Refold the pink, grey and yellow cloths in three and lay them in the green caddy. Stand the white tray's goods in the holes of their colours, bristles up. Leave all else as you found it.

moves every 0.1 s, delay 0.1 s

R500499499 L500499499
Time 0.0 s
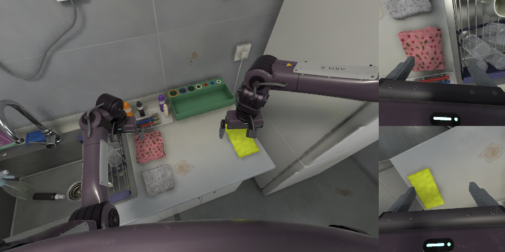C556 R544648338500600500400500496110e599550298 L434667347500600500400500496110e443619260

B501496503
B504487512
B509475524
B513464535
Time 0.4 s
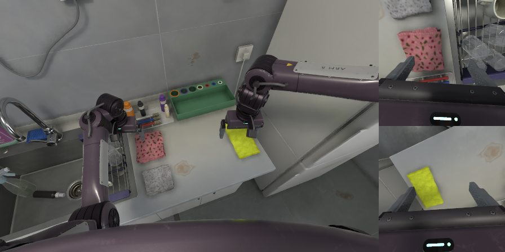C556 R545648339500600500400500496110e600550297 L436668347500600500400500496110e444619261

B516455542
B519449547
B520447549
B519450548
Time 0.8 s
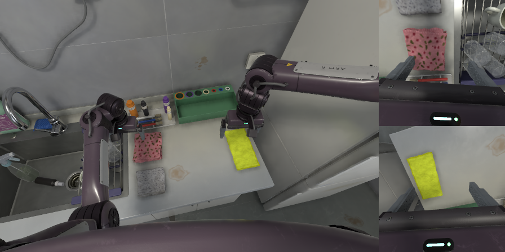C556 R544648338500600500400500496110e598550298 L434667347500600500400500496110e442619260

B517455544
B513462537
B510472528
B506484516
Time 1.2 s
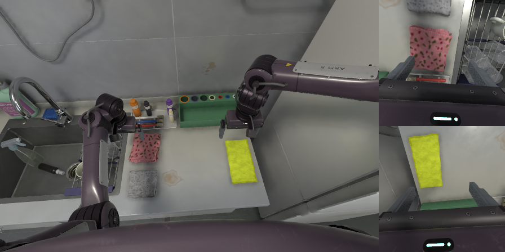C556 R543648338500600500400500496110e597550296 L433667346500600500400500496110e441619259

hold
hold
hold
hold
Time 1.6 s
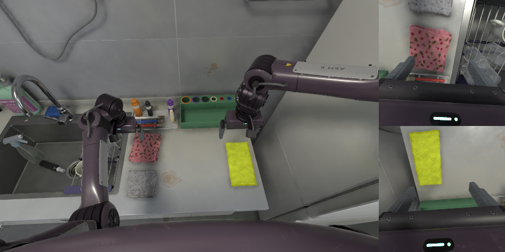C556 R544648338500600500400500496110e599550298 L435667347500600500400500496110e444619260

hold
R502501500
hold
hold
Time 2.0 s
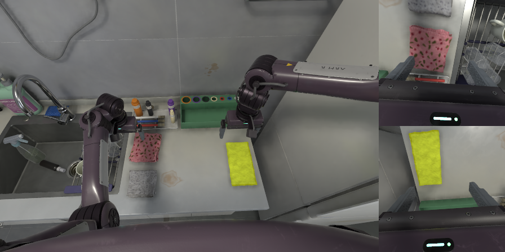C556 R544648338500600500400500496110e598550297 L434667347500600500400500496110e443619259

hold
hold
hold
hold
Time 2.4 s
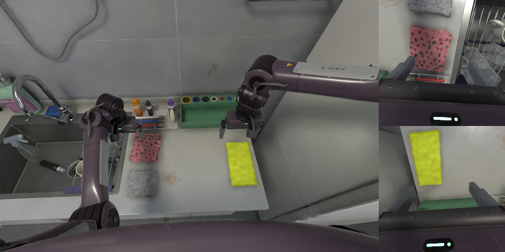C556 R544648338500600500400500496110e599550298 L435667347500600500400500496110e443619260

Le499497507
L500499499500501500500
L499501499500503500500
L499503498500506500494
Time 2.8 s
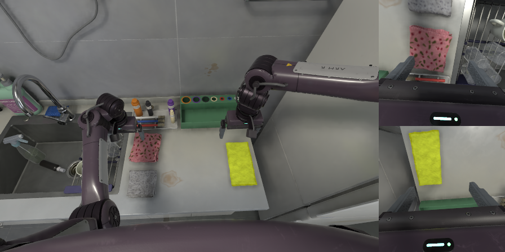C556 R544648338500600500400500496110e599550297 L434668347500600500400500498110e443619261

L499504498500509500500
L498506499500512500490
L498507499500514500500e493497509
L498507499500515500495e492496509
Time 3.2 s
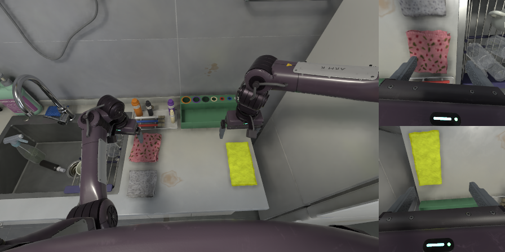C556 R544648338500600500400500496110e599550298 L434670347500600500401500516100e441618262

L499507499500515499500
L499507498500515499496
L498507498500515500500
L499508499500516500495
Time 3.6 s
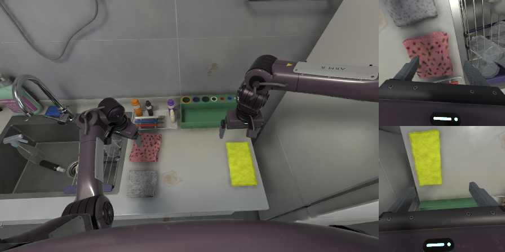C556 R544648338500600500400500496110e599550298 L433674347500600500408500538091e438618263

L498508499500516500500
L498507498500515500496
L499507498501515500500
L499507499501515500495
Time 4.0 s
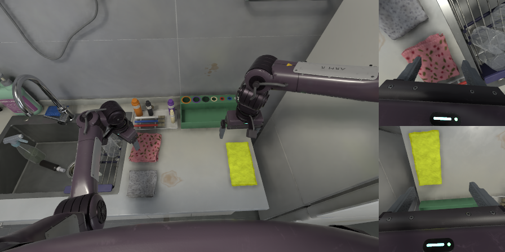C556 R544648338500600500400500496110e599550297 L433678346500600500420500560082e434617264

L498507498500515499500
L498507499500515499496
L499507499500515500500
L499507499500515500495
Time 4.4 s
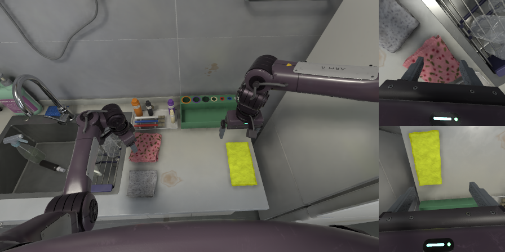C556 R544648338500600500400500496110e599550298 L432682346500600500438500579068e429615265

L498507498500515500500
L499507498500516500496
L499507498500516500500
L498507499500515500495
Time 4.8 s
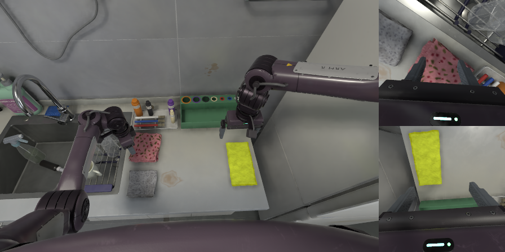C556 R544648338500600500400500496110e599550298 L432685346500600499457500590064e424614267

L498507499500515500500
L499507499501515499496
L499507498501515499500
L499507498500515500495
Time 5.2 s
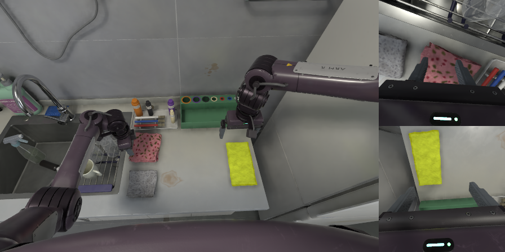C556 R544648338500600500400500496110e599550297 L431689346500600500479500598055e420612268

L499507499500515500500
L499507499500515500497
L498506499500514500500
L499505499500512500500
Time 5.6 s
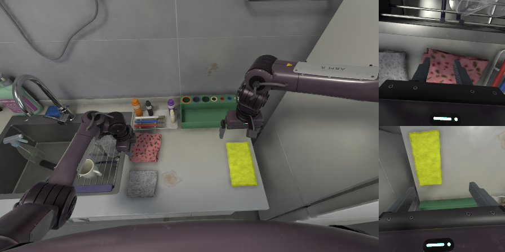C556 R544648338500600500400500496110e599550297 L431693346500600499502501600047e418610270

L500504498500510500500
L500502498501507500500
hold
L500500499500501500497
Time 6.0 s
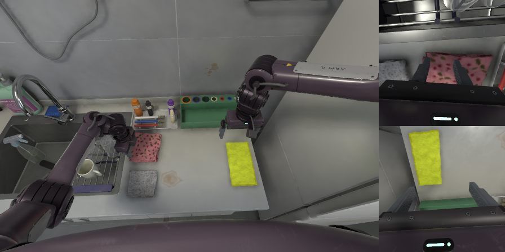C556 R544648338500600500400500496110e599550298 L430694346500600500513500599047e417609270

L500499499
hold
hold
hold
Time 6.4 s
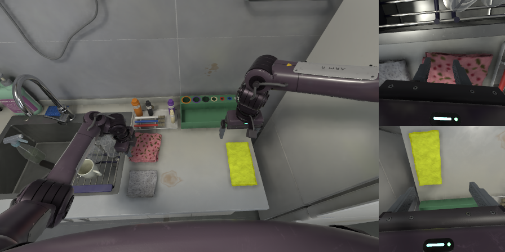C556 R544648338500600500400500496110e599550297 L430694346500600500513500599044e417609270

hold
hold
hold
L500499498
hold
L500498498
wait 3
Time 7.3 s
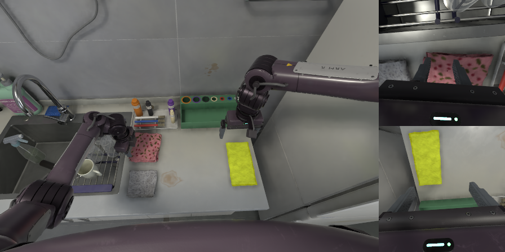C556 R544648338500600500400500496110e599550298 L430694346500600500513500599044e417609270

L501501499
L501503499
L501505499
L501507499
L501507499
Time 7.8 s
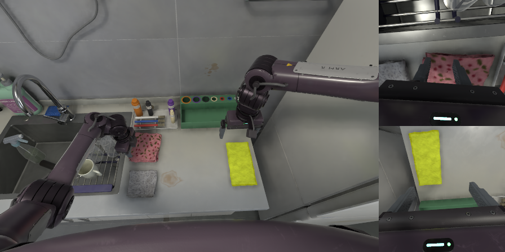C556 R544648338500600500400500496110e599550297 L431696346500600500513500599044e417609270

L501506500
L501505499
L500504499
L500502499
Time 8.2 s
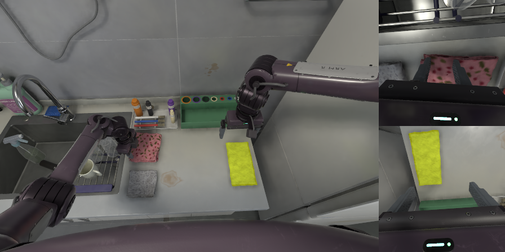C556 R544648338500600500400500496110e599550297 L431699346500600500513500599044e418609271

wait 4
L500500499500500500494
hold
hold
hold
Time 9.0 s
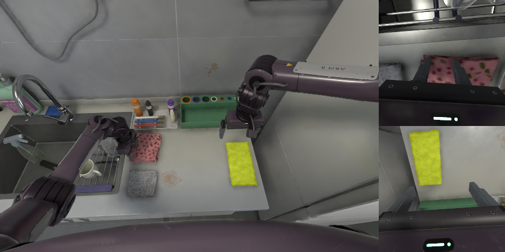C556 R544648338500600500400500496110e599550298 L431700347500600500513500599042e418609272

hold
hold
L500500498500500500495
hold
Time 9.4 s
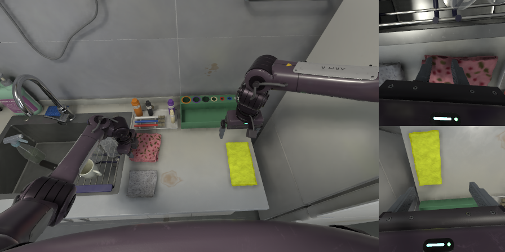C556 R544648338500600500400500496110e599550298 L431700346500600500513500599033e418609271

hold
hold
L500500498500500500495
hold
hold
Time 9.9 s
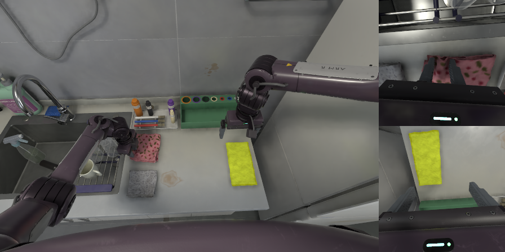C556 R544648338500600500400500496110e599550298 L431700346500600500513500599029e418609271

hold
L500499499500500500494
L500500499
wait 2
L500499499501500500495
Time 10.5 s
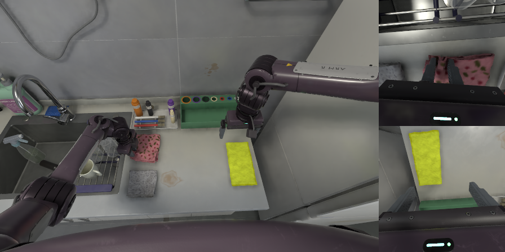C556 R544648338500600500400500496110e599550298 L431700346500600500513500599023e418609272

hold
L500500498
hold
hold
hold
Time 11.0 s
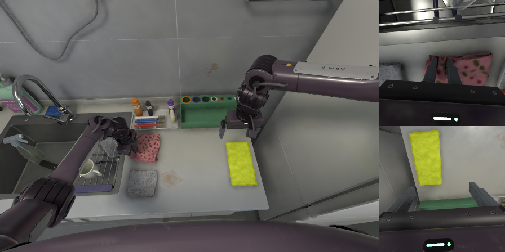C556 R544648338500600500400500496110e599550298 L431700346500600500513500599019e417609271

L500498498
L500496498
L500495499499500500503
L499494499
L500494499
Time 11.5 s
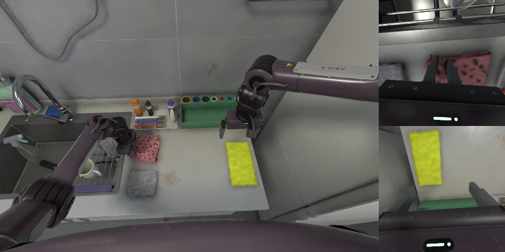C556 R544648338500600500400500496110e599550297 L431698346500600499513501599018e417609271

L500495499
L500496499
L500498499500500500497
hold
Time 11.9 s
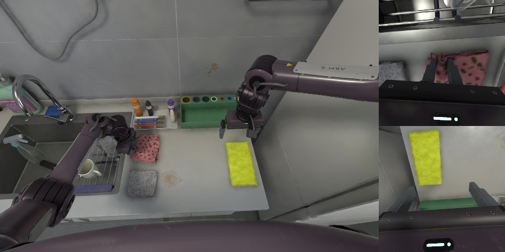C556 R544648338500600500400500496110e599550298 L431697346500600499513501599022e417609271

L500499499500500500508
hold
hold
L500499498
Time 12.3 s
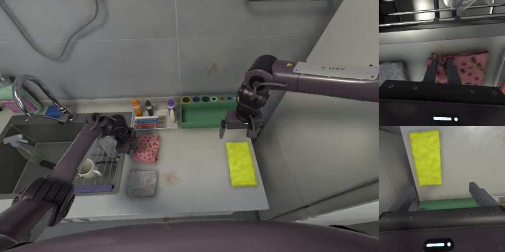C556 R544648338500600500400500496110e599550297 L431697346500600499513501599020e417609271

hold
hold
hold
L500499499501500500505
hold
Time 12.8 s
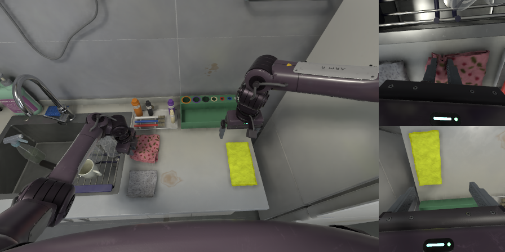C556 R544648338500600500400500496110e599550297 L431697346500600500513500599025e417609271

hold
hold
L500499499500500500504
hold
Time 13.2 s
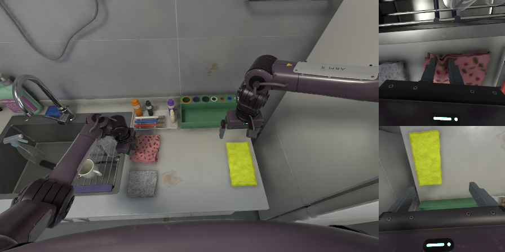C556 R544648338500600500400500496110e599550298 L431697346500600500513500599029e417609271

hold
hold
L502497498500497500500
L503496497500493500500
L504495497500490500500
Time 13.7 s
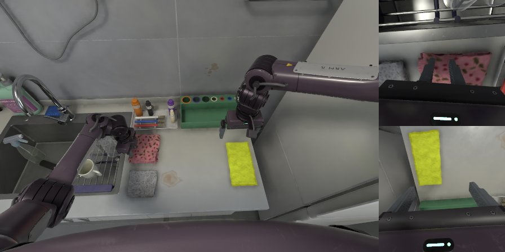C556 R544648338500600500400500496110e599550297 L432696346500600500508500600029e418610270

L505493497500488500500
L507492497500486500500
L507493496500485500500
L507493496500485500500
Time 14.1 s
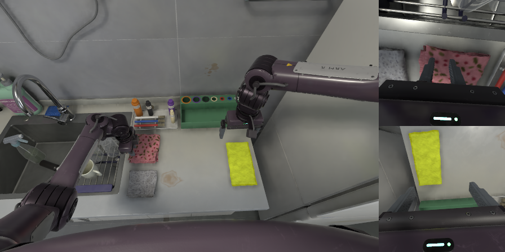C556 R544648338500600500400500496110e599550297 L434693345500600500487500599029e420612268

L508493496500484500500
L508494496500484500500
L507494496500485500500
L508495496500485500500
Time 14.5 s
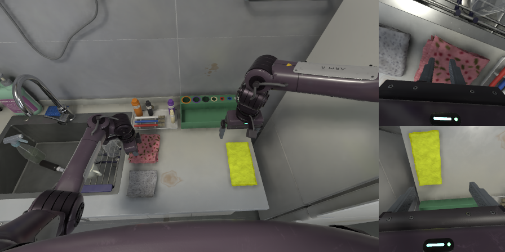C556 R544648338500600500400500496110e599550298 L437691344500600500463500593029e424615265

L508496496500484500500
L509497495500484500500
L508498496500485500500
L509498496500485500500
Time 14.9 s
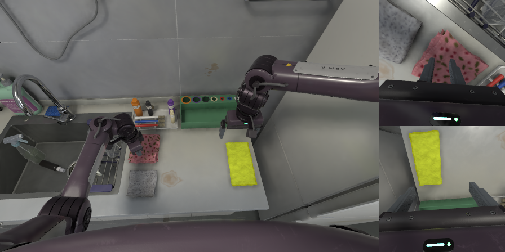C556 R544648338500600500400500496110e599550298 L441690343500600500442500581029e428617262

L509499495500484500500
L510499495501484500500
L511499494501485500500
L512499495500485500500
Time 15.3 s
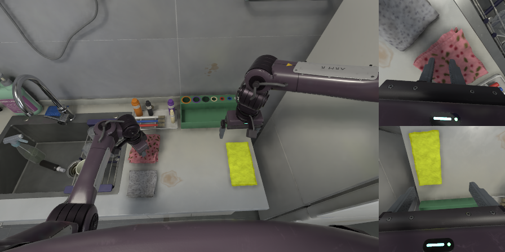C556 R544648338500600500400500496110e599550298 L445690341500600500426500567029e432619258

L512500494500485500500
L511500495500485500500
L512500494500484500500
L512500495500484500500
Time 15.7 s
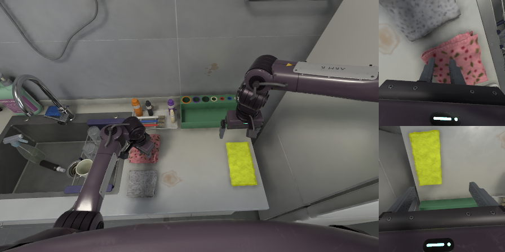C556 R544648338500600500400500496110e599550298 L450690339500600500412500548029e435621255

L511500494500485500500
L510500495500485500500
L508500495501484500500
L507500496501484500500
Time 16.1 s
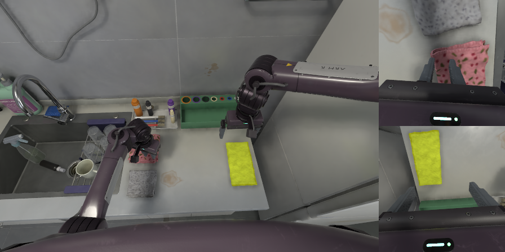C556 R544648338500600500400500496110e599550298 L455690337500600500403500525029e438622252

L505502496500486500500
L503505497500489500500
L501510497500493500500
L500514498
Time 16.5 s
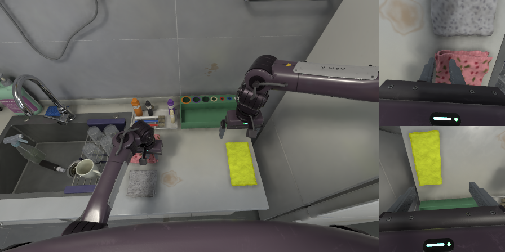C556 R544648338500600500400500496110e598550298 L457692336500600500400500505029e438622250

L500515499
L500510499
hold
hold
